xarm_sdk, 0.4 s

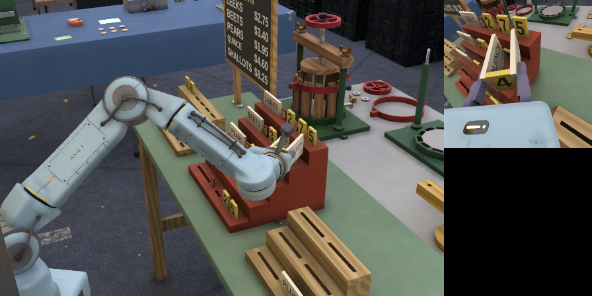R 396 -592 219, 92 -34 -19, -35 -94 0, 48. Base. Camera -798 -641 893, 86 16 -48, 17 -99 -3
arm.set_servo_cartesian([396.3, -591.8, 218.6, -180.0, -78.8, -20.4])
arm.set_gripper_position(566)
base.move(0.0, 0.0, 0.0)

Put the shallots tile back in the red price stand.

arm.set_servo_cartesian([392.3, -590.0, 219.2, -180.0, -78.9, -20.4])
arm.set_gripper_position(98)
base.move(0.0, -0.1, 0.0)
